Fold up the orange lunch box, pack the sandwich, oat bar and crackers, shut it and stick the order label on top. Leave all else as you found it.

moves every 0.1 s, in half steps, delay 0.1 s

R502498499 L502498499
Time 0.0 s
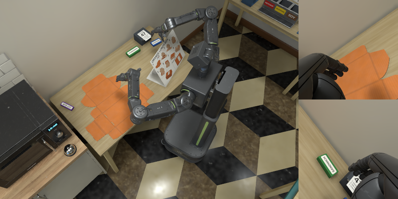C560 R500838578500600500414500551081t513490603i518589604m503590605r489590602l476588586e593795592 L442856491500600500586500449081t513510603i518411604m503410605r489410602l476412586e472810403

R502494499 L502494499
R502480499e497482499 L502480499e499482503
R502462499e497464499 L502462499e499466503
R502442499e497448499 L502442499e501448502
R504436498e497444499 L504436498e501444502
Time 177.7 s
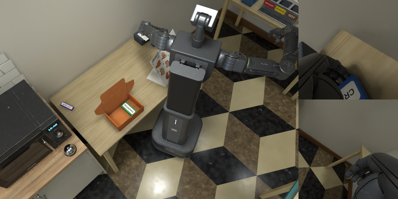C560 R704818554519598508461500592056t513505605i518574606m503574605r490574602l477576591e681783461 L504909637505600503560500420050t513494604i518431605m503431605r490433602l477428593e478813577

Lt500486499i500506500m500503500r500502500
Li500508499m500505499
Lt499489499i500509499
Lr501503500
Lt499488499i500507500r501503500
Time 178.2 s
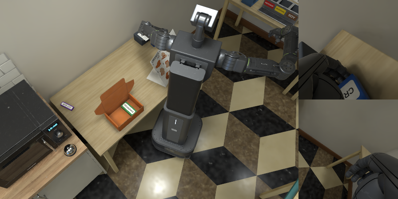C560 R704818554519598508461500592056t513505605i518574606m503574605r490574602l477576591e681783461 L504909637505600503560500420046t514490604i518432605m503431605r489432602l477427592e478813577

hold
hold
L500472496496500497500
L504442494492500493500e472462507
L505412491487500491500e455440504
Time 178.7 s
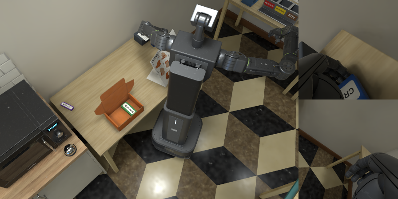C560 R704818554519598508461500592056t513505605i518574606m503574605r490574602l477576591e681783461 L505908637505600503560499420046t513491605i518432606m503432605r490432602l477427592e478813577

L505394491485500487500e450432502
L505382491483502488500
L504372494486506489500
L504356496490514494500
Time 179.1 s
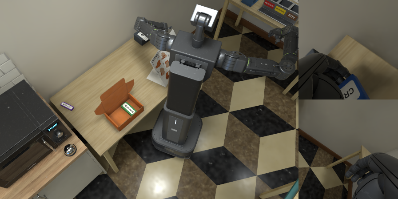C560 R704818554519598508461500592056t513505605i518574606m503574605r490574602l477576591e681783461 L506893636510599496560490420046t513491605i518432606m503432605r490432602l477427592e470803577

L503344496497524499500
L501334497504532503500
L500334496506538504500e446432468
L500338491508548503500
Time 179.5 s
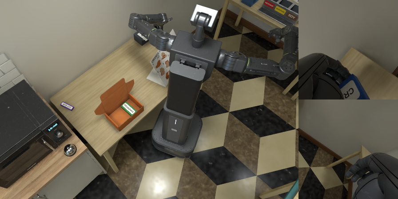C560 R704818554519598508461500592056t513505605i518574606m503574605r490574602l477576591e681783461 L506871635511599492551487415046t513491605i518432606m503432605r490432602l477426592e460793574

L503344483510556502500
L504352476512564501500
L504358471513566503500
L505370469513568503500
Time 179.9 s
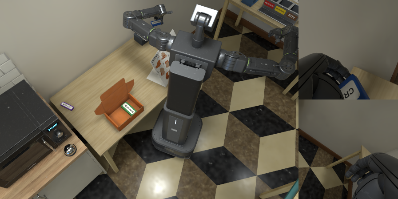C560 R704818554519598508461500592056t513505605i518574606m503574605r490574602l477576591e681783461 L507846634508600494526492404046t513491605i518432606m503432605r490432602l477426592e451784566

L507384465513568503500
L513414458509568500500
L519440453507568501500
L526464445504568500500
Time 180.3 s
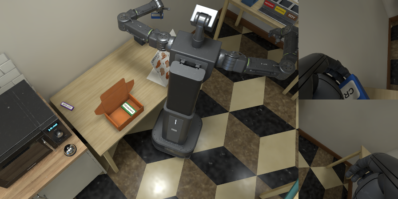C560 R704818554519598508461500592056t513505605i518574606m503574605r490574602l477576591e681783461 L508827629505600499490499401046t513491605i518432606m503432605r490432602l477426592e444780558

L531474440503568501500
L537480435503568501500
L540482431501568502500
L544484427501568502500
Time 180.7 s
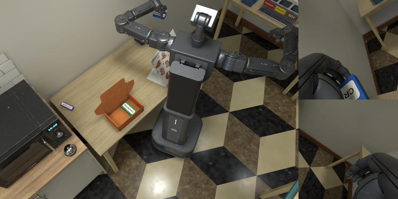C560 R704818554519598508461500592056t513505605i518574606m503574605r490574602l477576591e681783462 L512822620504600499455501411046t513491605i518432606m503432605r490432602l477426592e441779552

L547486423501568502500
L549486420501570502500
L552488416501570502500
L555488413500568500500
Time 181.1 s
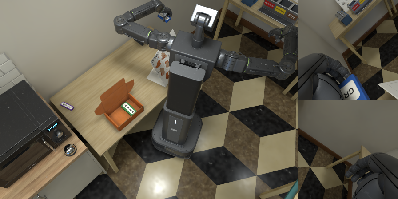C560 R704818554519598508461500592056t513505605i518574606m503574605r490574602l477576591e681783462 L520820609502600499425501433046t513491605i518432606m503432605r490432602l477426592e440779551

L558490409500568500500
L560492405500568500500m501503500r500503499
L558492409501566502500
L542494432500548500500
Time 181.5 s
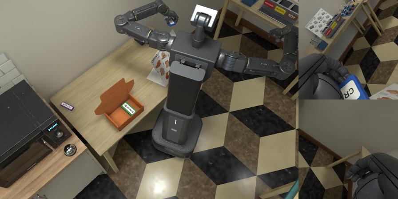C560 R704818554519598508461500592056t513505605i518574606m503574605r490574602l477576591e681783462 L529818595501600500406500465046t513491605i518432606m503432605r490432602l477426592e441779553

L524498459500528500500
hold
hold
hold
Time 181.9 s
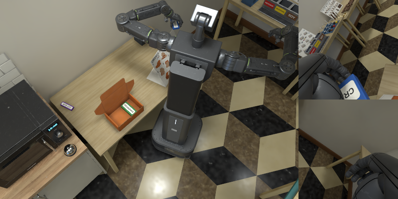C560 R704818554519598508461500592056t513505605i518574606m503574605r490574602l477576591e681783462 L534818587500600500401500485046t513491605i518432606m504432605r490432602l477426592e443779555

hold
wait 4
B500500502
Lt501487499m500503500 B498501508
B496503516
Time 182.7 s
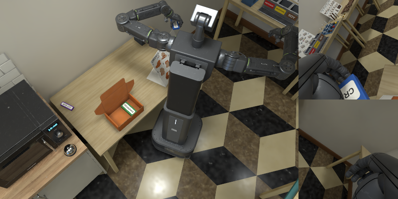C560 R704818555519598508460500592056t513505605i518574606m503574605r490574602l477576591e681783462 L534818587500600500401500486046t513491605i518432606m504432605r490432602l477426592e443779555

B494505526
B493507535
B490508543
B488509550
